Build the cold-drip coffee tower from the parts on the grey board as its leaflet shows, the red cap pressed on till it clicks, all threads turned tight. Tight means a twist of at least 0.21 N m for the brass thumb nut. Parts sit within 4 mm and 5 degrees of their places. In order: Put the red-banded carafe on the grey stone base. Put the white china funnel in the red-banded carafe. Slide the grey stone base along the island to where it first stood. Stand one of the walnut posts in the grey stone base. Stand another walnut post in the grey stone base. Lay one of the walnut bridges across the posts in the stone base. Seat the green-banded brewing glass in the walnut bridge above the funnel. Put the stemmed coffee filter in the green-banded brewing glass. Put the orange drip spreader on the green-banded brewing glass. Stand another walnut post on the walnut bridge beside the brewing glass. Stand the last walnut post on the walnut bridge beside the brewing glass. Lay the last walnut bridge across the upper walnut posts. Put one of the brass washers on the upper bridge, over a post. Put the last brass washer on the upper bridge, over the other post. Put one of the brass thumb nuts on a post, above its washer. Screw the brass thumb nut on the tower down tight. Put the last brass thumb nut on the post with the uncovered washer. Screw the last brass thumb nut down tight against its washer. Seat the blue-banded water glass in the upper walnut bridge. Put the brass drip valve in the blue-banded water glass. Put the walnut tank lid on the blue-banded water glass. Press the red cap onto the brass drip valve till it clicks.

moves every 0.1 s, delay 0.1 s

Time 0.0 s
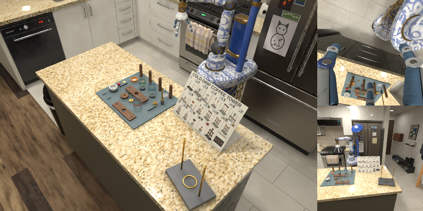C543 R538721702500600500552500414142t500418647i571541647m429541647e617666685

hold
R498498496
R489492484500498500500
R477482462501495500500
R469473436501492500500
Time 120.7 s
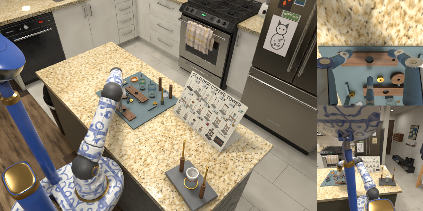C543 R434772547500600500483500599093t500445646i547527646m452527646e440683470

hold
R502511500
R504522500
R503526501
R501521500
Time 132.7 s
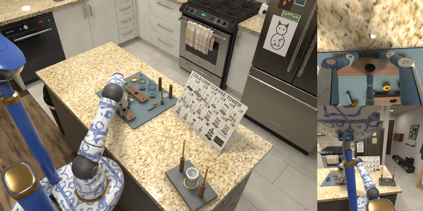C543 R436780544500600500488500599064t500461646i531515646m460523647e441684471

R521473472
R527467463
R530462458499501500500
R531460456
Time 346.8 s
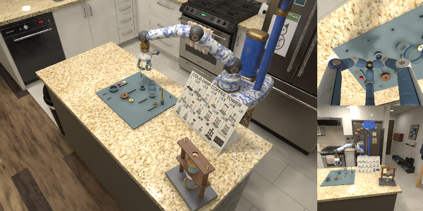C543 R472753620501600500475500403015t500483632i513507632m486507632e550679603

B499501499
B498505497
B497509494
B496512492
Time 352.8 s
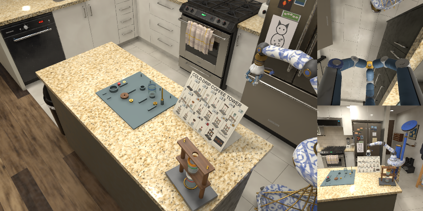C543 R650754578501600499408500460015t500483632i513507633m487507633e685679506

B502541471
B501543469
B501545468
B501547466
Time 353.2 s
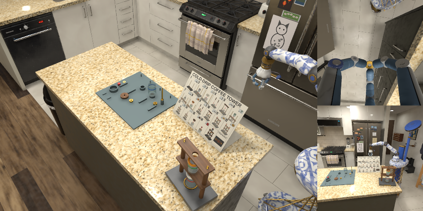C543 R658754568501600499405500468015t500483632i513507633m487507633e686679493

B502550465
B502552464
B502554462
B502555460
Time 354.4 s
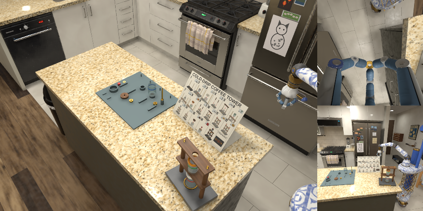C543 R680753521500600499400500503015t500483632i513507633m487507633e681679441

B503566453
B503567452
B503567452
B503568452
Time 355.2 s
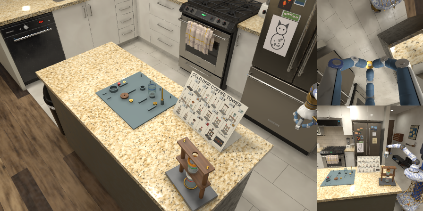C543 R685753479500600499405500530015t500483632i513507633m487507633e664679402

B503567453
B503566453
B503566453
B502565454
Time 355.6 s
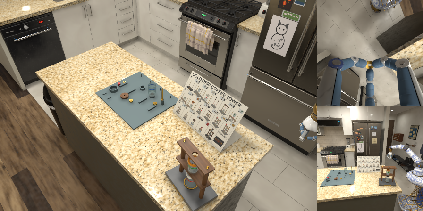C543 R683753459500600499410500543015t500483632i513507633m487507633e651679385

B502565454
B503564455
B503563456
B502561457
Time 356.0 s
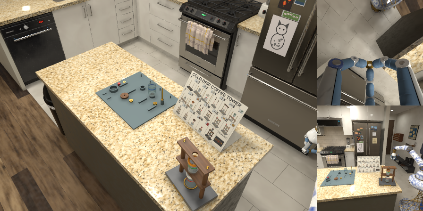C543 R678753439500600499416500555015t500483632i513507633m487507633e637679370

B502559458
B502558458
B502557460
B502555461
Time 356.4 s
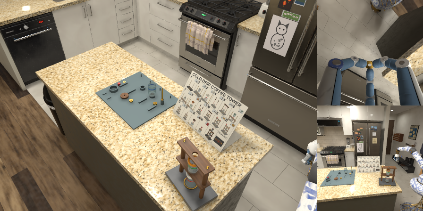C543 R672753421500600499424500565015t500483632i513507633m487507633e623679359

B502553462
B502551464
B502549466
B501547467
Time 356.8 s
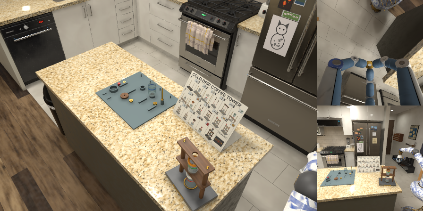C543 R665753408499600499430500572015t500483632i513507633m487507633e608679350

B501544468
B501542470
B501540472
B501538474
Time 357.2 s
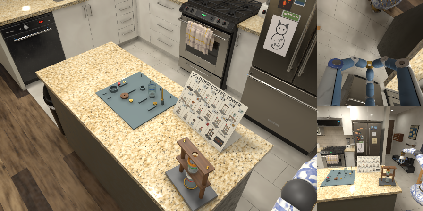C543 R656753395499600499438500579015t500483632i513507633m487507633e596679343

B501535475
B501532477
B501530479
B500527481
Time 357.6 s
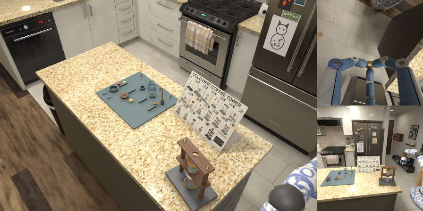C543 R650753387499600499444500583015t500483632i513507633m487507633e585679339

B500524483
B500521485
B501519487
B500516489
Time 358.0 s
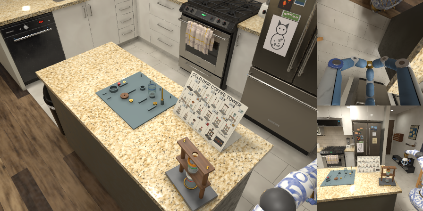C543 R644753380499600499449500586015t500483632i513507633m487507633e578679337

B500513491
B500509493
B500506495
B500503498
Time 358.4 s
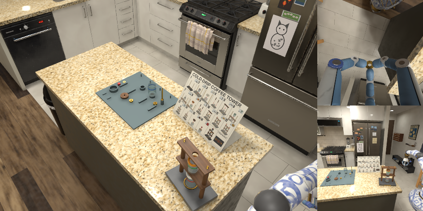C543 R641753377499600499451500587015t500483632i513507633m487507633e574679336

hold
hold
hold
hold
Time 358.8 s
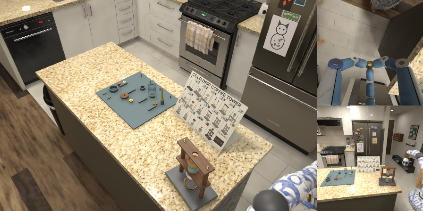C543 R641753377499600499451500587015t500483632i513507633m487507633e573679336

hold
B501503498
B503509493
B506517488
B508523483
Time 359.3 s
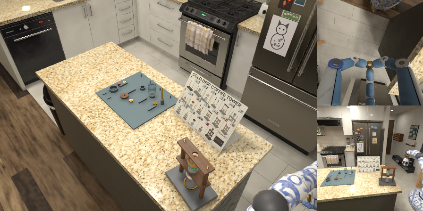C543 R641754377499600499452500588015t500483632i513507633m487507633e572679336

B510529479
B512536474
B515542469
B517547465
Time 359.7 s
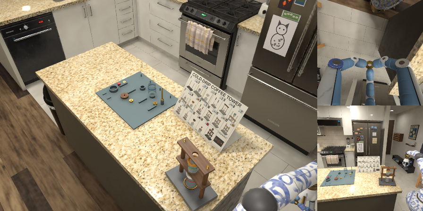C543 R635754374499600499457500591015t500483632i513507633m487507633e564679338

B519552462
B520556459
B522560456
B524564453
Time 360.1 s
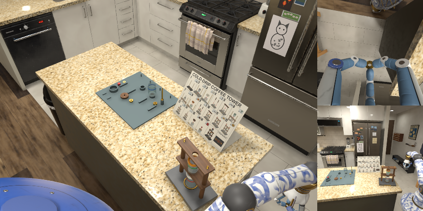C543 R625753371499600500466500594015t500483632i513507633m487507633e549679342

B525567451
B526569450
B526570449
B527571448
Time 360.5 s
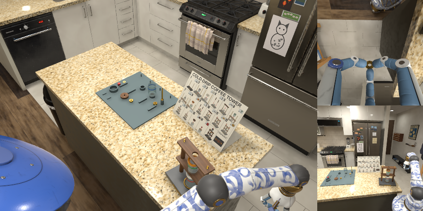C543 R609753368499600500481500598015t500483632i513507633m487507633e531679350

B527571448
B526570448
B525568449
B525566451
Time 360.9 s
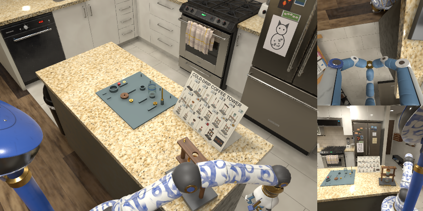C543 R595753368499600500494500600015t500483632i513507633m487507633e513679362

B524564453
B522561456
B521557459
B519552462
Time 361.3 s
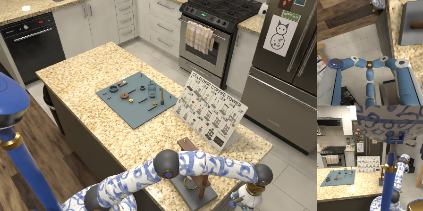C543 R580753370499600500509500600015t500483632i513507633m487507633e499679375

B517547465
B515542469
B513536474
B510530479
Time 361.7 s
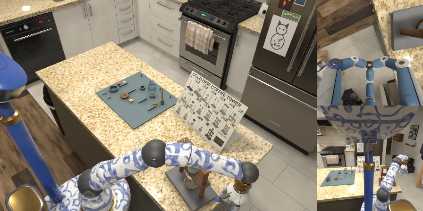C543 R569753372499600500519500598015t500483632i513507633m487507633e489679385

B508523483
B506517488
B503510493
hold
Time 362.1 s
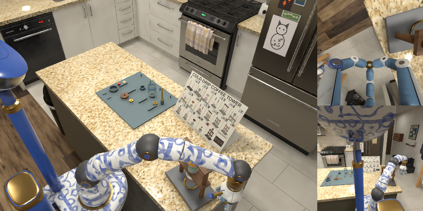C543 R563753374499600500525500597015t500483632i513507633m487507633e485679391

hold
hold
hold
hold
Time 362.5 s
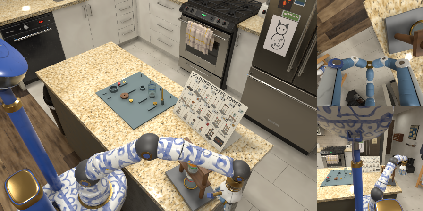C543 R562753374499600500526500597015t500483632i513507633m487507633e484679392

hold
R498490499500499500500
R496477499500498500500
R493462500500496500500
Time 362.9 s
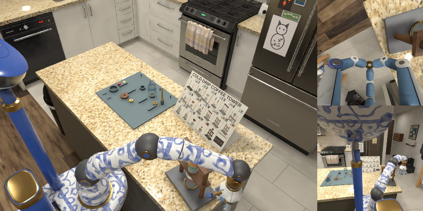C543 R562752374499600500525500597015t500483632i513507633m487507633e484678392

R490453503500494500500
R485445509500492500500
R481443517500491500500
R477445527500490501500
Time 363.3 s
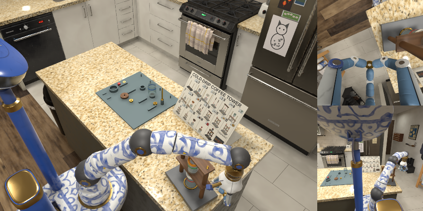C543 R557734376500600500518500598015t500483633i513507633m487507633e478672392

R475452535500490501500
R475465539501492501500
R476477539501494501500
R482489531500496501500
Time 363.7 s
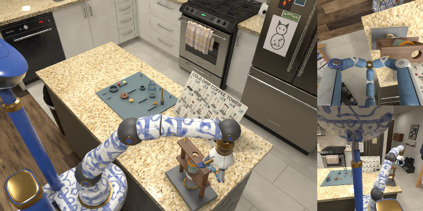C543 R548714389500600500504500600015t500483633i513507633m487507633e468663397

R488497522500498501500
R494500512
hold
hold
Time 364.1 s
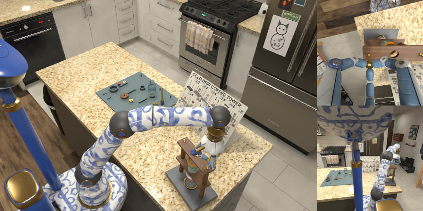C543 R542711399499600500501500600015t500482633i513507633m487507633e462659401

hold
hold
hold
hold
R500507498
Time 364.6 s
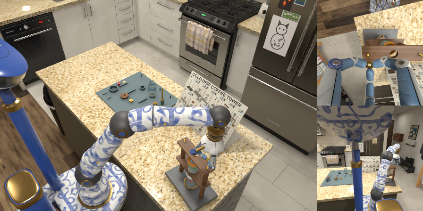C543 R542711399499600500501500600015t500482633i513507633m487507633e462659401

R500515496
R500518496
R500515498
R499509499
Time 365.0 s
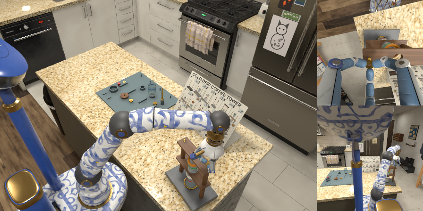C543 R542717398499600500501500600015t500482633i513507633m487507633e462659400

hold
R500500500
hold
hold
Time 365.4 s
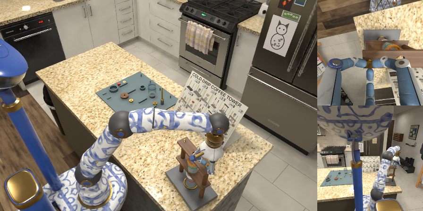C543 R542718397499600500501500600015t500482633i513507633m487507633e462659400

R500502500
R500504500
R500505500
R500505500
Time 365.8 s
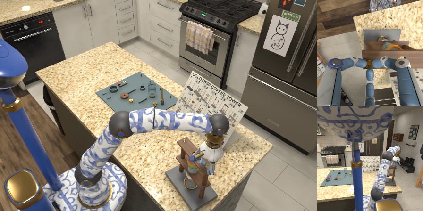C543 R542720397499600500501500600015t500482633i513507633m487507633e462659400

R500505500
R500505500
R500505500
R500505500
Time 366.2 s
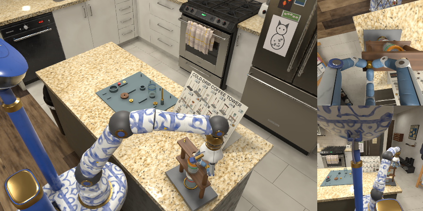C543 R542722397499600500501500600015t500482633i513507633m487507633e462659400

R500505501500500499500i496497497
R500505501
R500500500500500500500
hold
